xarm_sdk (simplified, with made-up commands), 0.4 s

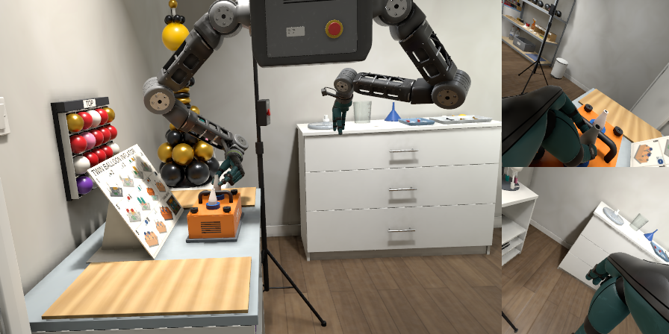R 370 -139 254, 0 0 -100, 100 -1 0, 96, tips 15 -12 123, 21 106 124, 4 106 125, -13 107 122. L 28 308 144, -63 59 -50, 69 73 0, 8, tips 15 -30 124, 15 -62 125, 7 -45 62, -10 -44 55. Base. Camera -1239 100 476, 97 7 -22, 6 -100 -6
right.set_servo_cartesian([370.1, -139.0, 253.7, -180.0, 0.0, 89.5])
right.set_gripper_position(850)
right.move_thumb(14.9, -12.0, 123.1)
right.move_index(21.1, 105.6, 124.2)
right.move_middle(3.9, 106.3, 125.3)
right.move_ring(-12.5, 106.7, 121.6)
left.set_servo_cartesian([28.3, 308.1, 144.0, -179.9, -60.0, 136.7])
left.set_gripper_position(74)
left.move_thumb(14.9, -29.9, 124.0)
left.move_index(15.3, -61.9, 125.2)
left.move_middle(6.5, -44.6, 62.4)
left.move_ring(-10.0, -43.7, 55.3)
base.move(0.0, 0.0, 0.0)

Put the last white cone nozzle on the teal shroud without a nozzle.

right.set_servo_cartesian([370.2, -139.0, 253.8, -180.0, 0.0, 89.5])
left.set_servo_cartesian([29.5, 307.6, 132.8, -180.4, -60.1, 137.1])
left.set_gripper_position(0)
left.move_thumb(16.5, -46.4, 118.7)
left.move_index(17.6, -45.7, 119.4)
left.move_middle(6.5, -44.1, 63.1)
left.move_ring(-9.9, -43.7, 55.4)
base.move(-0.2, 0.0, 0.0)
